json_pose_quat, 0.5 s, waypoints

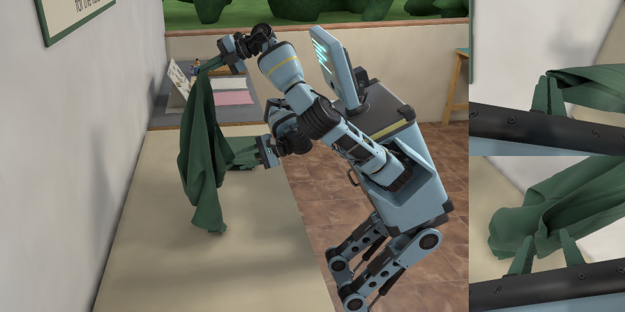R 539 120 1113, 91 -16 -38, 26 -48 84, 39. L 645 67 1419, 90 -6 -43, -43 -6 -90, 2. Base. Camera 598 1358 1764, -3 -89 -46, -100 5 -3
{"right": {"position": [0.539, 0.120, 1.113], "rotation": [0.340, 0.737, 0.380, 0.443], "gripper": 0.039}, "left": {"position": [0.645, 0.067, 1.419], "rotation": [0.348, -0.603, 0.593, -0.406], "gripper": 0.002}, "base": [0.000, 0.000, 0.000]}

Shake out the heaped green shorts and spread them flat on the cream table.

{"right": {"position": [0.541, 0.120, 1.111], "rotation": [0.377, 0.711, 0.426, 0.413], "gripper": 0.034}, "left": {"position": [0.646, 0.067, 1.421], "rotation": [0.349, -0.602, 0.593, -0.406], "gripper": 0.000}}
